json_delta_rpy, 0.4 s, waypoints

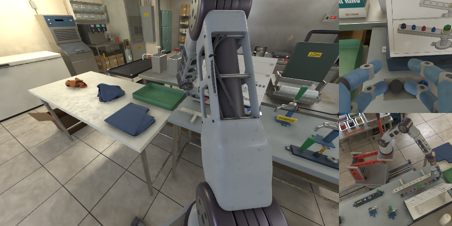R 871 -413 981, 36 -68 -64, -88 -47 0, 38, tips 18 -27 147, 18 27 147, -18 21 144, -18 -21 144. Base. Head -31 37. Camera 289 145 1388, 69 -41 -60, -52 -86 0

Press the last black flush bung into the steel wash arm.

{"arm": {"position": {"x": 6.6, "y": 4.2, "z": 15.0}, "thumb": {"thumb_x": 0.0, "thumb_y": -0.1, "thumb_z": 0.0}, "index": {"index_x": 0.0, "index_y": 0.0, "index_z": -0.1}, "middle": {"middle_x": 0.0, "middle_y": 5.9, "middle_z": 2.3}, "ring": {"ring_x": 0.0, "ring_y": -6.1, "ring_z": 2.9}}}
